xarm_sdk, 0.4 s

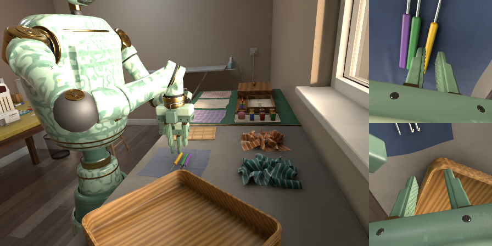R 433 -126 150, 0 0 -100, 100 -1 0, 39. L 374 14 50, 0 0 -100, -100 0 0, 16. Base. Camera 670 -792 454, -28 90 -33, 96 27 -8
right.set_servo_cartesian([433.3, -125.9, 150.3, -179.8, 0.2, 89.2])
right.set_gripper_position(301)
left.set_servo_cartesian([373.5, 14.4, 49.5, 179.8, -0.3, -89.8])
left.set_gripper_position(123)
base.move(0.0, 0.0, 0.0)

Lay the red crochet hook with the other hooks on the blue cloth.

right.set_servo_cartesian([433.3, -125.7, 150.3, -179.8, 0.2, 89.3])
left.set_servo_cartesian([353.7, 61.3, 68.7, 180.0, 0.0, -89.0])
left.set_gripper_position(142)
base.move(0.1, -0.1, 0.0)
